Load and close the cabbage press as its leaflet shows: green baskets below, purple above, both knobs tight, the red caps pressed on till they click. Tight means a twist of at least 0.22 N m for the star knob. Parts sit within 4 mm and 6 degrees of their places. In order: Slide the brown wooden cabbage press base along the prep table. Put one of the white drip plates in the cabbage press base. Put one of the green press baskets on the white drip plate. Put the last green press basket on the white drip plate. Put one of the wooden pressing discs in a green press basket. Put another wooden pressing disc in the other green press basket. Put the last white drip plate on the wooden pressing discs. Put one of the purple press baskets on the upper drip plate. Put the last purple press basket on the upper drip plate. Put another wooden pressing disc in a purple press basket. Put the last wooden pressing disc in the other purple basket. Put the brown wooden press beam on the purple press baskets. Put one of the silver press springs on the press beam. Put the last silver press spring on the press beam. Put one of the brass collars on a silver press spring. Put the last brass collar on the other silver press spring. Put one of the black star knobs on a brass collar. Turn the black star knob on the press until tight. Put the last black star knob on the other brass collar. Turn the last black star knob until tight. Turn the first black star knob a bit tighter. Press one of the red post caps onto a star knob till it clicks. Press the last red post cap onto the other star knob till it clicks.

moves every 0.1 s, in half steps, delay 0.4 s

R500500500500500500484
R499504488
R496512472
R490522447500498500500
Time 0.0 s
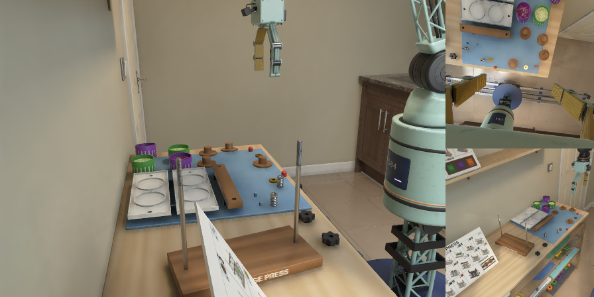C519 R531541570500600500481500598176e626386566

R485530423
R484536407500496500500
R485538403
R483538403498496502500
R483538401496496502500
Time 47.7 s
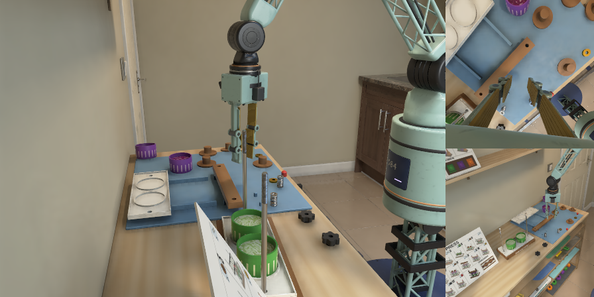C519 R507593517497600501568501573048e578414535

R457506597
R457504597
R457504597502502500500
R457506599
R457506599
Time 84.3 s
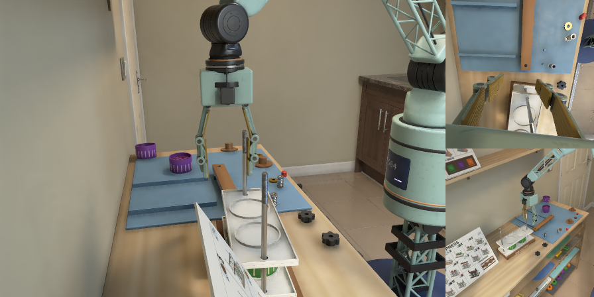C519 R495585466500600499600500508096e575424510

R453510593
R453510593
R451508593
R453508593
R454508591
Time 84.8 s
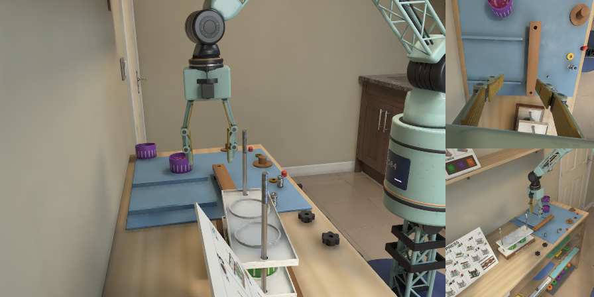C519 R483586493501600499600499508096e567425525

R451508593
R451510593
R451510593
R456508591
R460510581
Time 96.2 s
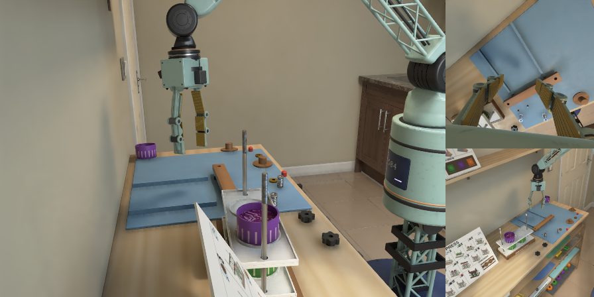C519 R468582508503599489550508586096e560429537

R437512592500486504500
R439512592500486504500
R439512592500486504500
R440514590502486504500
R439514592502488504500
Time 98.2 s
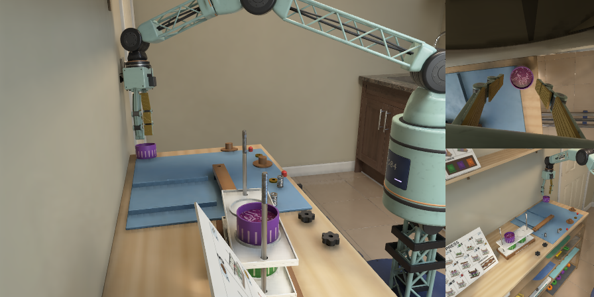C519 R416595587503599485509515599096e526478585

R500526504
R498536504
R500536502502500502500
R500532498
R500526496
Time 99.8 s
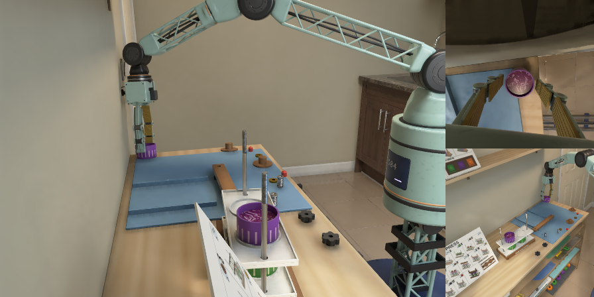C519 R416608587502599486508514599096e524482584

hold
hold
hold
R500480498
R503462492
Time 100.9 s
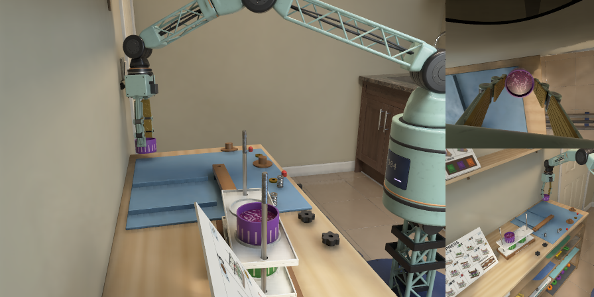C519 R418601582501599486510513599079e526477582

R547476403500506496500
R545478403500506496500
R545478403500504496500
R543478403500504498500
R545476403502506498500
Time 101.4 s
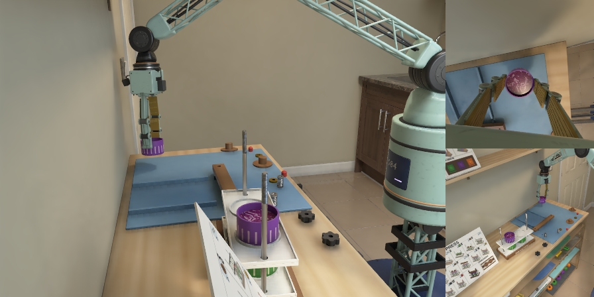C519 R430594556500599490515510598079e534458566

R545476403502506498500
R545478403500506498500
R547478403500504496500
R545478403500504498500
R545478403500506498500
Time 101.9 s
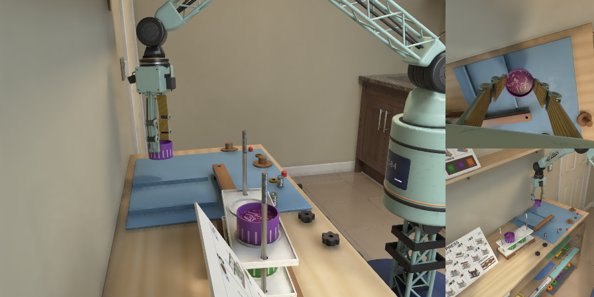C519 R443588529500600492521508598079e543446550

R545478403500506498500
R545478403502504498500
R545478403502506498500
R545480403500506498500
R545478403500504498500
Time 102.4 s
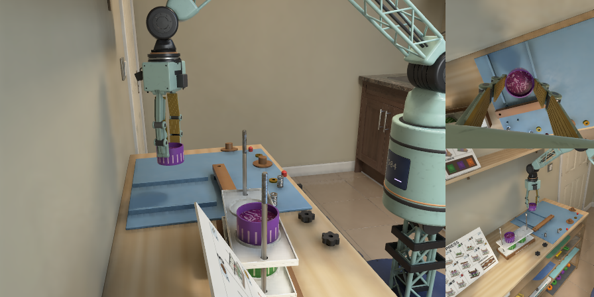C519 R455583502500600494526506596079e553438535

R545478403500504498500
R545478403500506498500
R545478403500506498500
R545478403500506500500
R547480403500506500500
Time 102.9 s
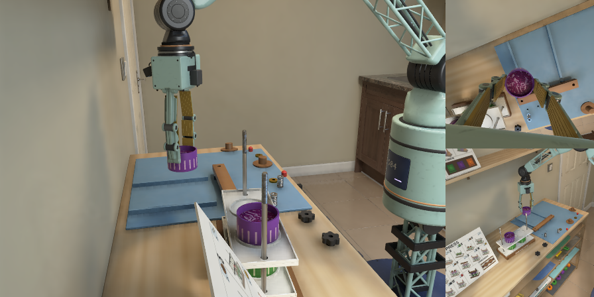C519 R467577475500600497531503595079e561433519

R549480405502504500500
R549482405502504498500
R555484408500506498500
R562492416500506500500
R575504437500504500500
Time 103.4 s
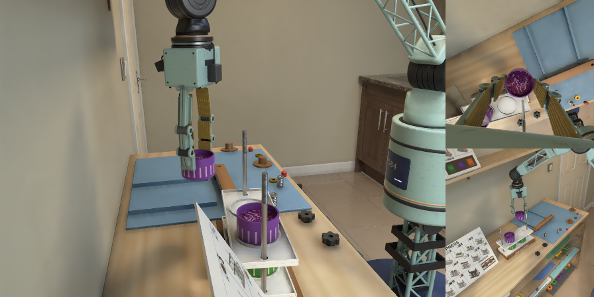C519 R480571448499600499537501593079e570432504

R581516462500504500500
R573532495
R555540522
R531542522
R511534511
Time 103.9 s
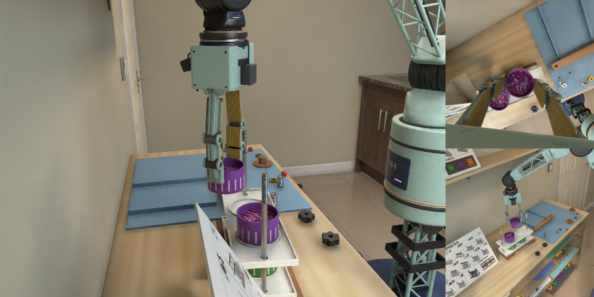C519 R498570427498600502541499591079e580431491

R502520502
hold
hold
hold
hold
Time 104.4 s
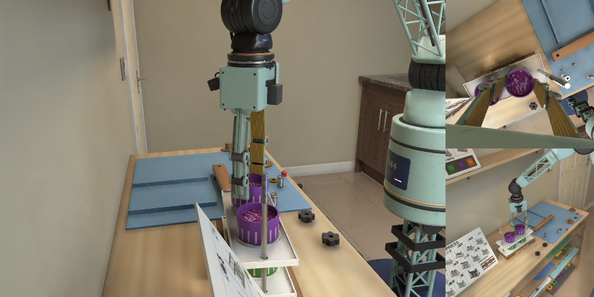C519 R508580429499600501542500591079e585428491

R500506502500502498500
R500512504
R500518502
R500516500
R500510500
R500502500
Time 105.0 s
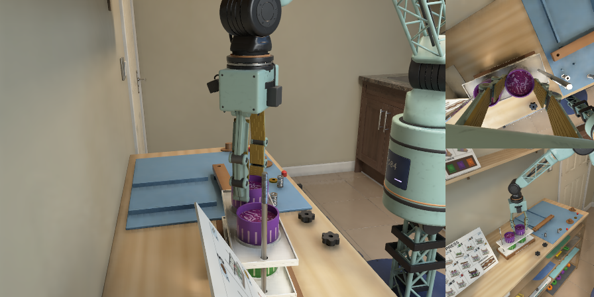C519 R508580429500600501542499591079e584429490

hold
R500500500498500500500
hold
hold
R500502500500500500514
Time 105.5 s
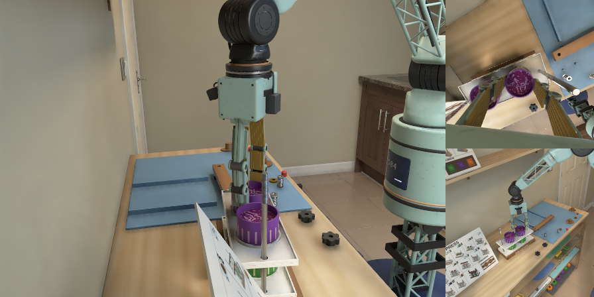C519 R508584430500600501543499590079e582430489

hold
hold
hold
hold
hold
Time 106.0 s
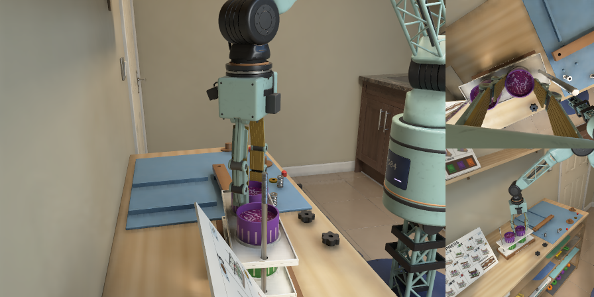C519 R508584430500600501543499590079e582430490

R500480500
R502460502500500500460
R509448513500500500460
R518454527500500500460
R536468553500500498460
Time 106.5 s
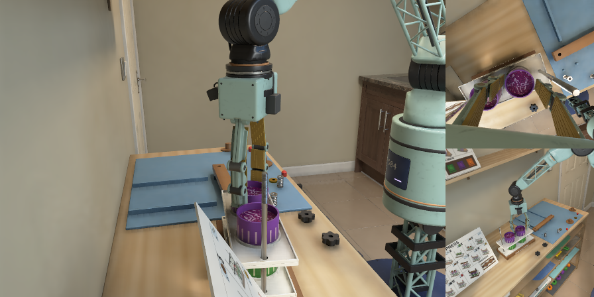C519 R508583430500600501543499590093e582430490

R551484576500502498469
R550498592
R545502599502500498500
R537506601
R529512602
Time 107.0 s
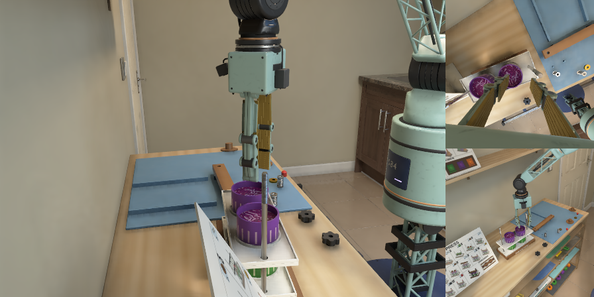C519 R514572438499600500543500590057e589421497

R521516606
R515518607
R509522607
R505524607
R501526606
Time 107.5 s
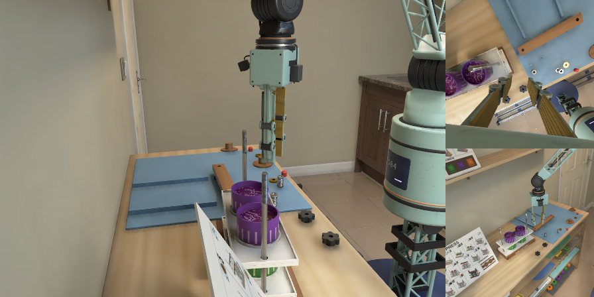C519 R525574466499600499543501590047e597408512

R499526606
R499526604
R499528606
R499526606
R499526606
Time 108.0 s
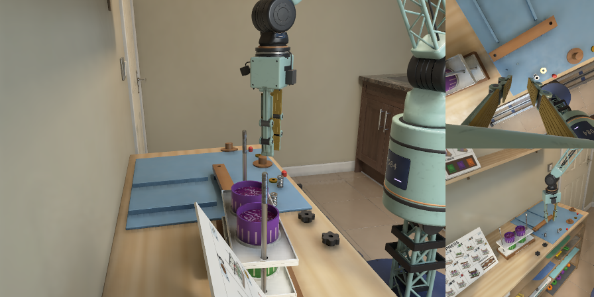C519 R527581495500600499543501590047e595404526

R499526606504500500500
R499528606
R497528606
R499528604504500500500
R499526596
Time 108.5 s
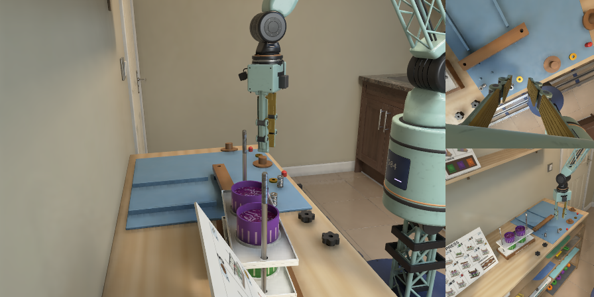C519 R527588525500600499543501590047e590404541

R498526582
R500526552
R498526524
R498518506
hold
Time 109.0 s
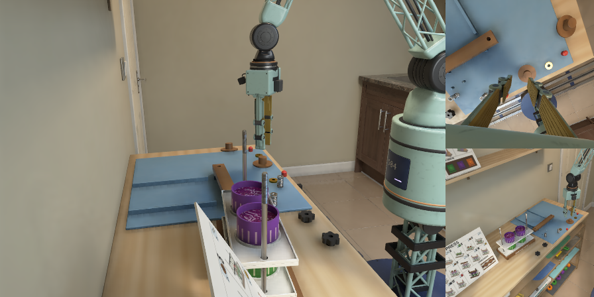C519 R527595552500600498543502590047e583407557

R500500500
hold
hold
hold
R500514498
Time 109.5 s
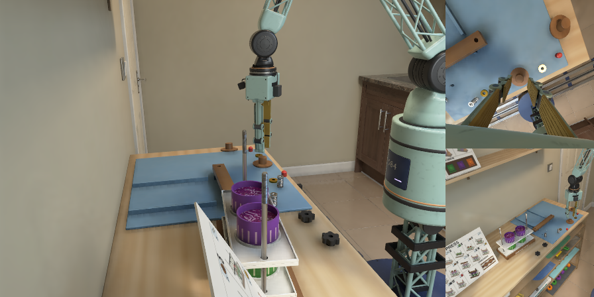C519 R527600557500600500543500590047e579409560

R500528498
R500536498
R502534500
R500528500
R500522500
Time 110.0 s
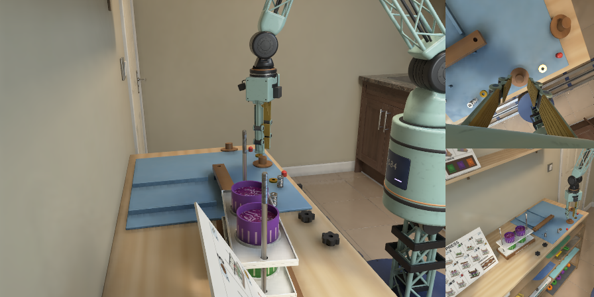C519 R527602557500600500543500590048e578410560

R502512500
R500504500
hold
hold
R500500500500498500472
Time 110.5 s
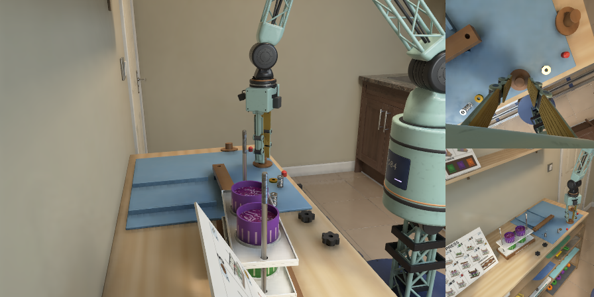C519 R527610557500600500543500590048e571415559

hold
hold
hold
hold
hold
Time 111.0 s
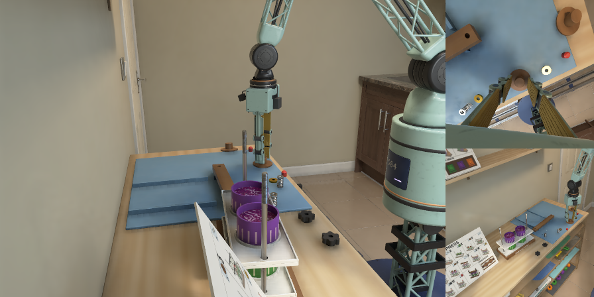C519 R527610557500600500542500591044e571416559

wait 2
R500482498
R499462492
R498452468
R496456440
R496462418
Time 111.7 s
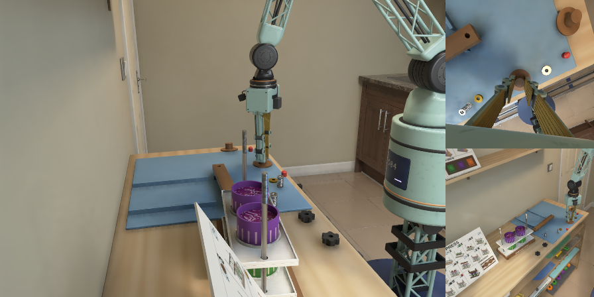C519 R527610557500600500542500591028e571416559

R493466403
R495470397
R495470397
R495470397
R493470397
